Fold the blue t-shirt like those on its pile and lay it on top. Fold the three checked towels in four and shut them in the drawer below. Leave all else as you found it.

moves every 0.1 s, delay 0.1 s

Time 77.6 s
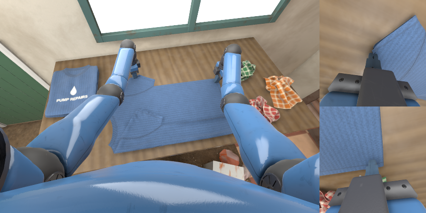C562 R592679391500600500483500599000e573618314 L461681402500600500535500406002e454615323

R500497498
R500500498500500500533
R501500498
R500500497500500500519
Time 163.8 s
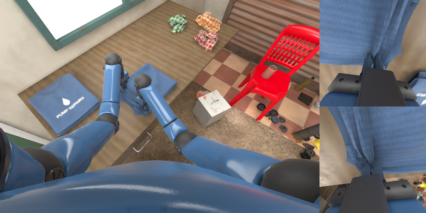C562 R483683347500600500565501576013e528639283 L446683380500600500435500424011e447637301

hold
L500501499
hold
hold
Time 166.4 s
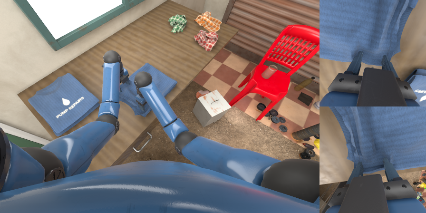C562 R483677348498600503565499576062e528639283 L446677381501600504435503424058e447637301

R502486503503500502509 L503486503503500499513
R505491507502500501500 L505490507
R508494511501500500508 L509494511501500500508
R513496517 L513497517
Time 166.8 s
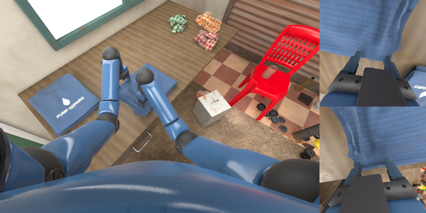C562 R485672351497600506565497576079e529639284 L449672384502600507435506424079e448635303

R517497522500500500506 L516497521500500500506
R519498525 L518497524
R520499525500500500505 L519498524500500500505
R518499524 L517499522
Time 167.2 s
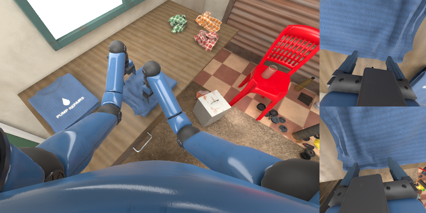C562 R493671361496600506565498576090e531636290 L456671393502600506435506424090e451628311

R515499520 L514499519
R509499511 L508499511
L503499503
hold
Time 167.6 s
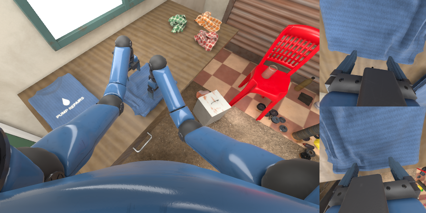C562 R498671366496600506565498576090e532635293 L460671399502600506435506424090e453623316

hold
R500503499499500499500 L500504499
R501508499 L501508499498500501500
R501511499498501499500 L502511499497501501500
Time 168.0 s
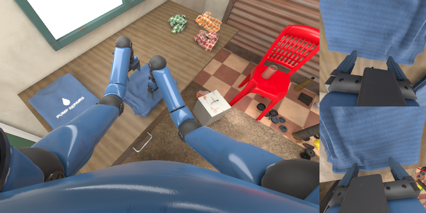C562 R498673366497600505565498576090e532635293 L460673399501600505435505424090e453623316

R502512498497501499500 L502511499497501501500
R501512498497500499500 L501513499497500501500
R501513498497500498500 L501513499497500500500
R500513499 L500513499
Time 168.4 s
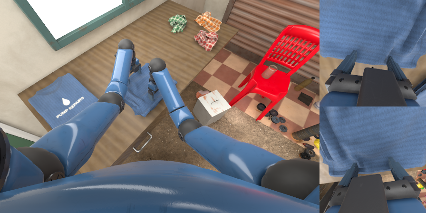C562 R498679366500600500565500576090e532634294 L461679398500600500435500424090e454621318

R500512500 L500512500
R500510499 L500510500
R500508499 L500507499
R500505500 L500504499
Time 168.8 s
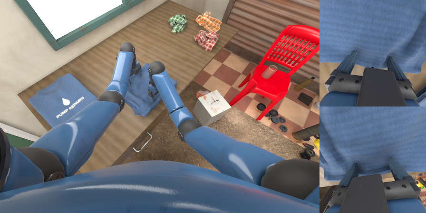C562 R498683366500600500565500576090e532634294 L461683398500600500435501424090e454621319

hold
hold
hold
R502502501499498500500 L499503498499498501500
R503502502499496500500 L497503496499496501500
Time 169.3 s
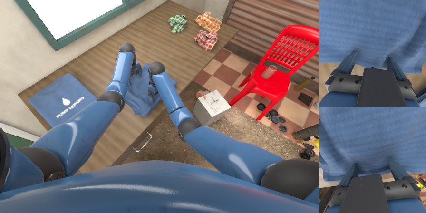C562 R498683366500600500565500576090e532634294 L461683398500600501435501424090e454621319

R504502504500494500500 L496503495500494500500
R504502505500493500500 L496503494500493500500
R505503506500492500500 L496503493499492500500
R505503506500491500500 L495503492499491500500
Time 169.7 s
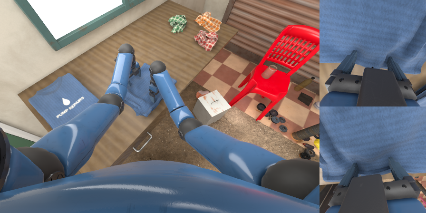C562 R500683368500600500558500582090e533633296 L460683397500600501442501419090e453623316

R505502506500491500500 L495503492499490500500
R506502507500490500500 L496503491499490500500
R506503508500489499500 L497503490499490500500
R506502508500489499500 L497503490499489500500
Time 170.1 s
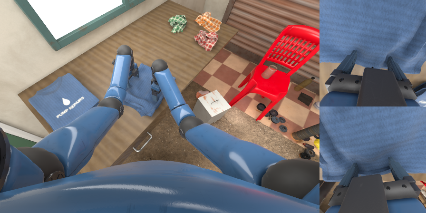C562 R502683370500600500546500589090e533632298 L458683393500600501454501411090e452627313

R506502507500490500500 L497503489499489500500
R506503507500490500500 L498503488499489500500
R505502507500489500500 L499503488499489500500
R505502507500489500500 L499503489499490500500
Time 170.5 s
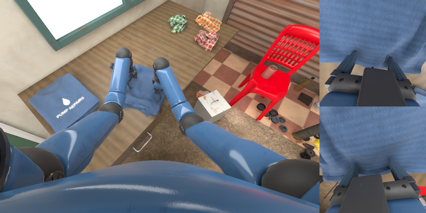C562 R504683373500600500531500595090e534631300 L457683389500600501469501405090e452631309

R505502507500490500500 L499503490499491500500
R504502506500491500500 L500503489499491500500
R504503505500492499500 L500503490499491500500
R503503505500493499500 L501503490499492500500
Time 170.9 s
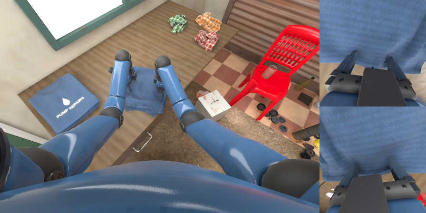C562 R506683376500600500518500598090e534629301 L457683385500600501482501402090e452634305

R503502504500493500500 L501503491499493500500
R503502504500494500500 L501503493499495501500
L501503496499497501500
hold
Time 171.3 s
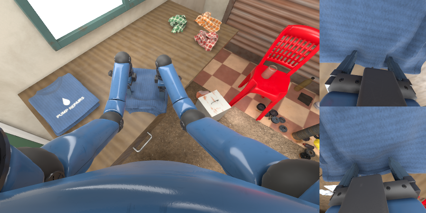C562 R507683377500600500509500600090e534628303 L457683382500600501491501400090e452635303

L500503498
hold
hold
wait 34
R501502502500497500500 L500503496499497500500
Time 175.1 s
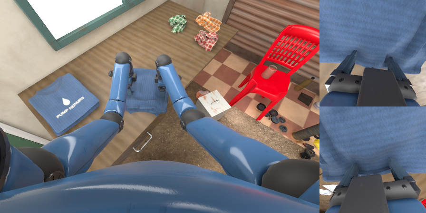C562 R507683377500600500509500600090e534628303 L457683382500600501491501400090e452635303

R502502503500495500500 L501503493499495500500
R503503504500494500500 L502503492499494500500
R503503504500492500500 L502503490499493500500
R503502505500491500500 L503503489499492500500
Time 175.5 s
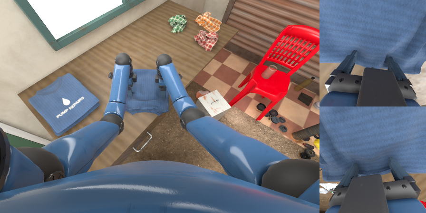C562 R507683379500600500500500600090e534627304 L458683379500600501500501400090e452637300

R503502505500491500500 L503503488499491500500
R503502505500491500500 L504503487500490500500
R503502506500490500500 L505503486500489500500
R503503506500489499500 L505503485499489500500
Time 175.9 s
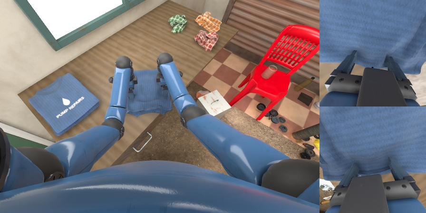C562 R508683381500600500486500599090e535626306 L459683374500600501515501401090e452640296

R503503506500488499500 L506503485499489500500
R502502505500488500500 L507503484499488500500
R502502505500488500500 L508503483499487499500
R502503505500487500500 L509503483499487499500
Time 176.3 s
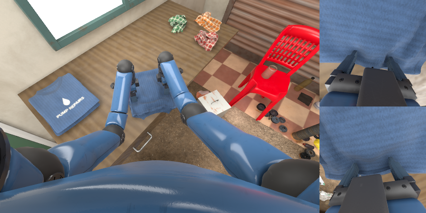C562 R509683383500600500469500595090e534624307 L462683368500600501532501405090e453643290

R502502504500487500500 L510503483499488500500
R502502503500488500500 L511503483499488500500
R502503503500488500500 L511502483499488500500
R501502503500487500500 L511503483499488500500
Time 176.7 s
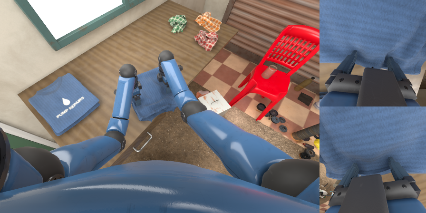C562 R510683385500600500452500588090e535623309 L467683361500600501548501412090e454646285

R501502503500488500500 L511503484499488500500
R501503502500489500500 L511502485499489500500
R501502501500489500500 L512503486499489500500
R501502500500489500500 L512503486499490500500
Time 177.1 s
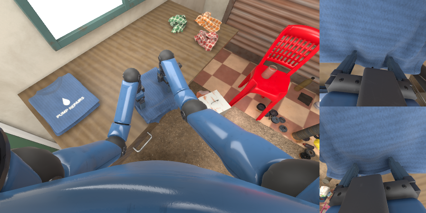C562 R510683385500600500438500578090e535622309 L471683355500600501562501422090e455647280

R501503500500490500500 L511502487499491500500
R500503500500492500500 L510502488499491499500
R500502499499492500500 L509503489499492499500
R500502499499493500500 L509503490499493500500
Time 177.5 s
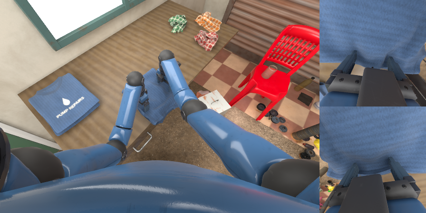C562 R510683385500600500428500570090e535622310 L475683350500600500572500430090e455648277

R501503500500494500500 L508502491499494500500
R501503500500496500500
L502503497
hold
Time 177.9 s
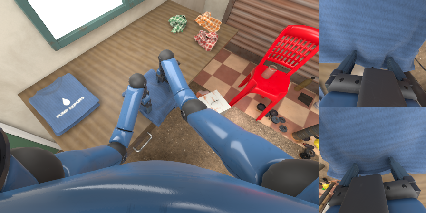C562 R510683386500600500425500566090e535622310 L478683348500600500575500434090e456649275

hold
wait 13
R501499499501500500500 L501499499501500500500
R501495499502500500500 L501495500502500500500
R501492500503500501500 L500492500503500500500
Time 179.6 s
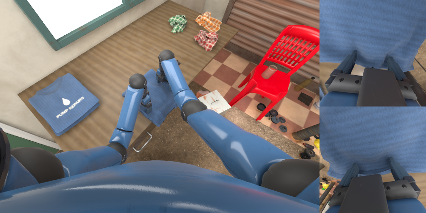C562 R510682385500600502425499566090e535623308 L478682348500600502575501434090e456649274

R501490501504499501500 L500490501503500500500
R501489500504499501500 L500489501504500500500
R501488500504500501503 L501488502504500499503
R501488500504500501500 L501488502504500499500
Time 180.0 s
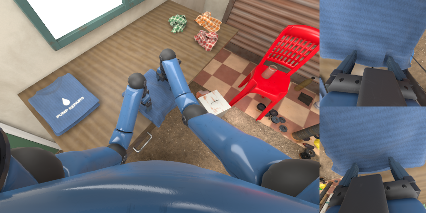C562 R511677385498600508424494565090e536626305 L478677349500600508575505434090e455649274

R501489500504500502500 L500488503505500500504
R502489500506502503500 L500489503507501502500
R502489499508503503500 L500489504508503503500
R502489500510505504500 L500489505510505504500
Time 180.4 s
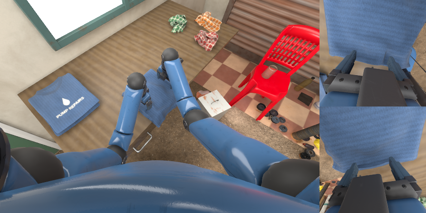C562 R511672385495598517426485566093e538631300 L478672350499598517574513434094e456650272

R502489500512507506500 L500488505513506506500
R503488499514507507500 L499488506514507507500
R503488499514507507500 L499488507514507507500
R504488498514508507500 L500488507514507507500
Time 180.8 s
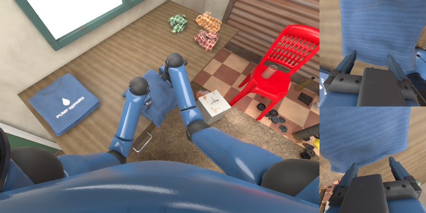C562 R512667385488592537436464568093e541638291 L478667353492592537565533431094e455651266

R505487498514508507500 L501487507515508508500
R506487497515508507500 L500487507515508508500
R507487496515508507500 L500487507515507507500
R507488495515508507500 L501487508515507507500
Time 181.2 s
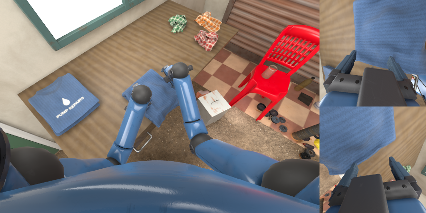C562 R515661384485580558449443565093e545645279 L478661356488581558552555435094e453652259

R508488495515508507500 L501488508515508508500
R509488494515508507500 L501488508515508508500
R510488493515508507500 L501488509515508507500
R510489492514508507500 L501488508515507507500
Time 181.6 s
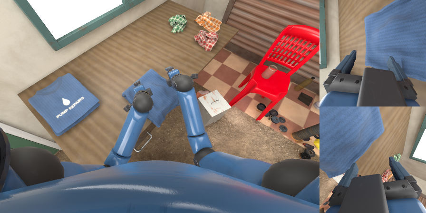C562 R519656381485563576464425555093e549650266 L478656360488564576537574444094e450653252

R510489492514508507500 L501489508515507507500
R511490492514507506500 L501490508514507507500
R511491491513507506500 L501491508513507507500
R512492491513507506500 L502491507513507507500
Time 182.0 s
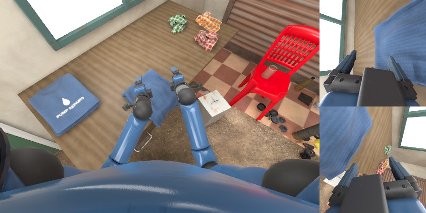C562 R524652377490545589478412542093e553652253 L479652364491545589523588458094e446653247

R512492491513507506500 L502492507513507506500
R511493490512507506500 L502493506512506506500
R511493490511506505500 L502494506511505506500
R510494491510505505500 L502494506511505505500
